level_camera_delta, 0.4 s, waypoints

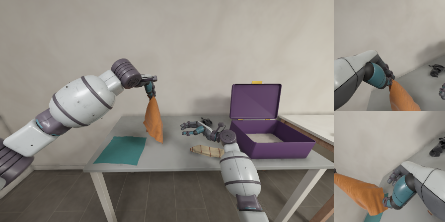R 110 421 650, -99 16 0, 0 0 100, 52, tips 22 22 153, 30 94 155, 6 94 154. L -85 195 662, 18 88 45, -2 46 -89, 0, tips 20 -49 154, 33 -60 154, 5 -62 155. Base. Head 0 24. Camera 1388, 0 41 91, 100 0 0

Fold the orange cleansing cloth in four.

R500500500500500500501t500499501i500500500m500500500 L499500493496532504501t505471489i495517492m501509495 B500500500
